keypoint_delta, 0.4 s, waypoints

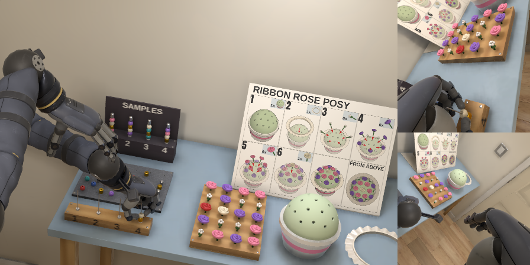R -150 800 1088, 0 100 0, 98 0 17, 96, tips 15 -12 123, 21 106 124, 4 106 125, -13 107 122, -28 104 102. L -22 1126 1272, 0 100 0, -81 0 -59, 6, tips 18 -31 107, 18 -61 108, 7 -44 68, -10 -41 61, -21 -40 55. Camera 1162, 6 56 83, 99 -11 0

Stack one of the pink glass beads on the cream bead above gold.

R500500500 L500483500496500498503500503t500501499i500497499m500500504r500501504l500501503
